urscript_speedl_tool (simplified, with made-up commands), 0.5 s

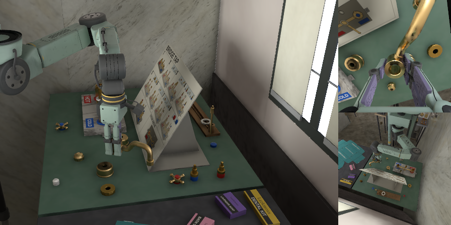R -142 620 974, 0 100 0, -19 0 -98, 37. Base. Camera 1456, 1 46 89, 100 -2 0

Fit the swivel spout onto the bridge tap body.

speedl(in_tool([-0.060, 0.024, -0.040, 0.01, 0.01, -0.94]), a=5)
rq_move(203)
set_base([0.000, 0.000, 0.000])
